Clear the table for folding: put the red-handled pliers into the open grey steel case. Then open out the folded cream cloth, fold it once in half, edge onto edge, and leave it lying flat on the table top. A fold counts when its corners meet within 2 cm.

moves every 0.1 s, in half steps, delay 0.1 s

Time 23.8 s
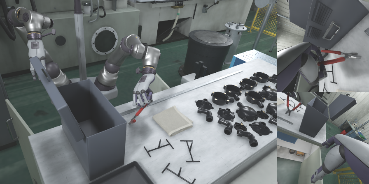C535 R392645490500600500527500404106t516488636i528615637m505616638r482616634 L518651444533585458562514577000t517462613i524437615m506468579r489472571

L490462510i499508494
hold
L500498500
hold
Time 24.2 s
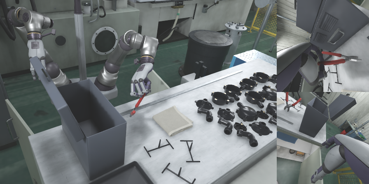C535 R392645490500600500527500404106t516488636i528615637m505616638r482616634 L516645446532585458562514577000t517462613i524437615m506468579r489472571

hold
L490482500497500500500
L476460501492498497500
L463436504489498494500
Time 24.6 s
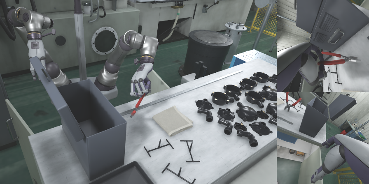C535 R392645490500600500527500404106t516488636i528615637m505616638r482616634 L515642446533584457562515577000t516462613i524437615m506468579r489472571

L453422504486498492500
L449416503485496490500
L446416503484496488500
L446414503483498486500
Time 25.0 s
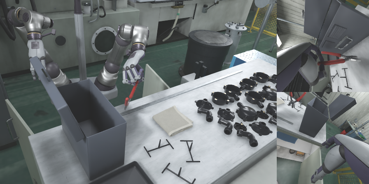C535 R392645490500600500527500404106t516488636i528615637m506616638r482616634 L505625447540577450561519577000t516462613i524437615m505468579r489472571

L445416505481498485500
L445418505481496482500
L442418505481496480500
L443422504481498480500
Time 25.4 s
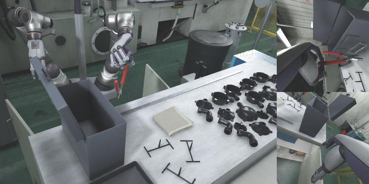C535 R392645490500600500527500404106t516488636i528615637m505616638r482616634 L493607448550564442561522576000t517462613i524437615m505468579r489472571

L438424502481498480500
L432434492479498481500
L423446485480500484500
L416466477483500489500
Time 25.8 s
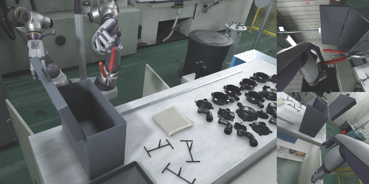C535 R392645490500600500527500404106t516488636i528615637m506616638r482616634 L482592448558549435563523574000t517462613i524438615m506468579r489472571

L415492469488500493500
L425524463494498498500
L436550462501494506500
L451570462507490511500
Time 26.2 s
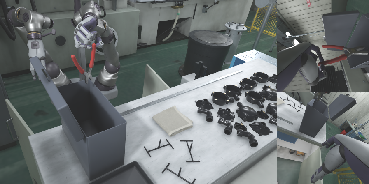C535 R392645490500600500527500404106t516488636i528615637m505616638r482616634 L463591441562540433563527573000t516462614i524439613m505468579r489472571

L467582464511488511500
L485584468512486514500
L494590469515486517500
L501586470514488518500
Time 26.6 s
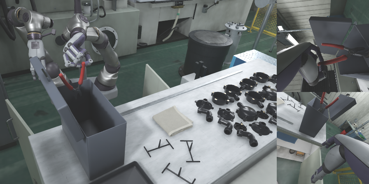C535 R392645490500600500527500404106t516488636i528615637m506616638r482616634 L456610434564552443552526581000t516462614i524440613m505468579r489472571

L504578472512492520500
L506568477511494519500
L506560479509496517500
L508556481509498517500
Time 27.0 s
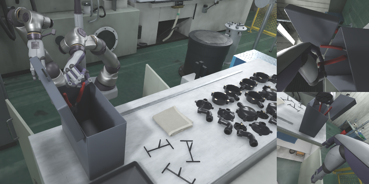C535 R392645490500600500527500404106t516488636i528615637m506616638r482616634 L457627428559565452544524586000t516462614i524440613m506468579r489472571

L509550482508500516500t503495496i500505498
L508552481506502518500
L509548482507502521500
L507538485505500517500
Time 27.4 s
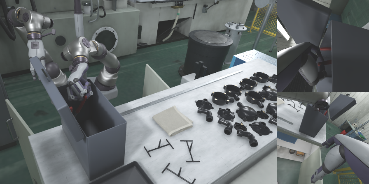C535 R392645490500600500527500404106t516488636i528615637m506616638r482616634 L458639424549575456541525588000t517462614i524438614m505468579r489472571

L506526489503500512500
L502510497
Li499508494
L502498501
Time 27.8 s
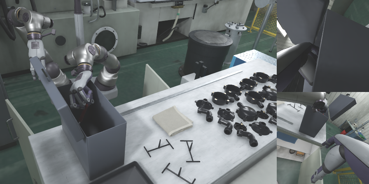C535 R392645490500600500527500404106t516488636i528615637m505616638r482616634 L459645422543579457539526588000t518461613i524437616m506468579r489472571

hold
hold
L500500500t501497499i500506496
Lt500499499i500502498
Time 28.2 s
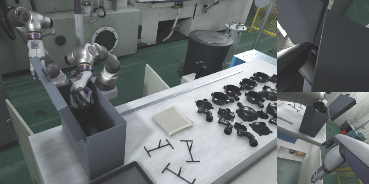C535 R392645490500600500527500404106t516488636i528615637m505616638r482616634 L459645422543579457539526588000t518461613i524437616m506468579r489472571

L500498500500500500500t500501500i500499500
Li500499500
Lt500503501i500498500
Lt500506500i501494499m500499507r500500506
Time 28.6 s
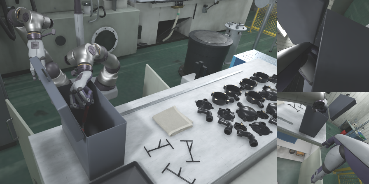C535 R392645490500600500527500404106t516488636i528615637m505616638r482616634 L459644422544579457539526588000t517462613i524436616m505468579r489472571

Lt500506501i501493499m500498512r500499510
Lm500498513r500499512
Lt500502499m500497512r500498510
Lm500497508r500498507
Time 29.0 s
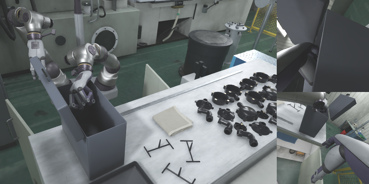C535 R392645490500600500527500404106t516488636i528615637m506616638r482616634 L459644422543579457539526588004t517469614i525429615m506466591r489471582

Lm500498505r500499505
L497488500496498505500m500499503r500499503
L494474501491496508500
L495454503485494516500
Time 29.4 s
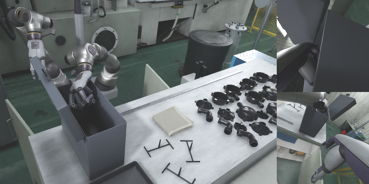C535 R392645490500600500527500404106t516488636i528615637m506616638r482616634 L458643422542579456538529588006t517469612i525429615m506464598r489470588

L496436505480492522500
L508424506476488530500
L527422508476486537500
L555434511479486542500
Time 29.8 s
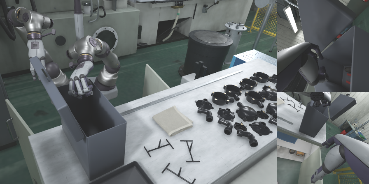C535 R392645490500600500527500404106t516488636i528615637m505616638r482616634 L459628423531579447523548585006t517469612i525429615m506464598r489469588

L578448511484484546500
L595478509493482548500
L603506505497482549500
L604530501500482548500
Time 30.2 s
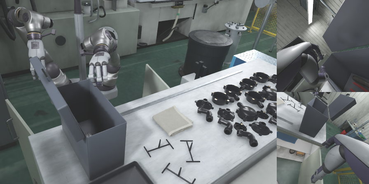C535 R392645490500600500527500404106t516488636i528615637m506616638r482616634 L476620425509581442493558581006t517469612i525429615m505464598r489469588

L591544498502484545500
L555532498500490528500
L518510499501496508500
hold
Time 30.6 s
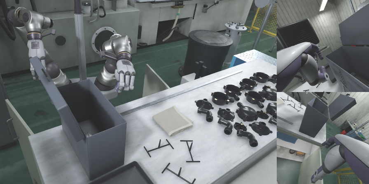C535 R392645490500600500527500404106t516488636i528615637m505616638r482616634 L491627424492582443471553579006t517469612i525429615m506464598r489469588

hold
hold
Lt501502504i500496507
Lt504512517i501483520
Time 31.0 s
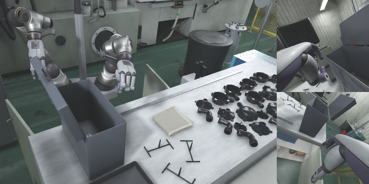C535 R392645490500600500527500404106t516488636i528615637m505616638r482616634 L491627424493582443471553580006t517469613i525429615m505464598r489469588

Lt500528524i502467523
Lt498536518i503463514
Lt496530507
Lt500517500
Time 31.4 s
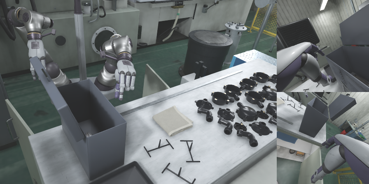C535 R392645490500600500527500404106t516488636i528615637m505616638r482616634 L491627424493582443471553580062t517505637i528389638m505464598r489469588

Lt499507499i500496499
hold
L506506499499498504500t499496501i500505501
L537530496501490521500t500490501i499511501
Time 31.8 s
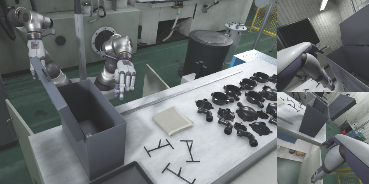C535 R392645490500600500527500404106t516488636i528615637m506616638r482616634 L491627424492582443470552580069t517511636i528387638m506464598r489469588

L570556492502482540500t500485501i499514501
L584572490501480547500i499511500
L583574492500478548500t500491500i499510500
L579572494501476547500t500490500i499510500
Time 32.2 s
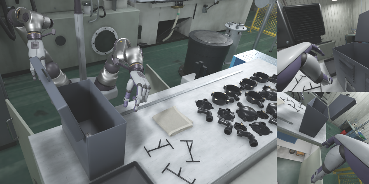C535 R392645490500600500527500404106t516488636i528615637m505616638r482616634 L507641422474577442444537574046t517496637i527402639m505464598r489469588

L578574495501474547500t500489500i499510500
L575572495500474546500t500490500i499510500
L575576495500474546500t500491500i499511500
L574576497500474546500t500491500i499512500
